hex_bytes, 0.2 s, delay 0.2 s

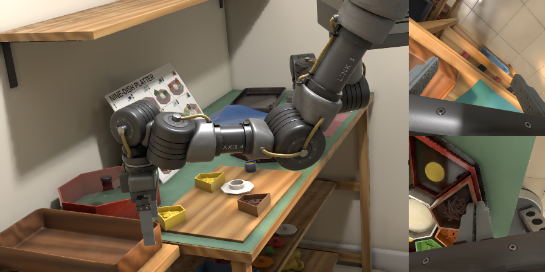R 255 642 1899, 0 100 0, 99 0 -14, 2. L -159 539 1118, 0 100 0, 2 0 -100, 110. Base. Camera 695, -3 31 95, 99 10 0

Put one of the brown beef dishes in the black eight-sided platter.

7F8807839800800800FFC800800800800800800000800800800
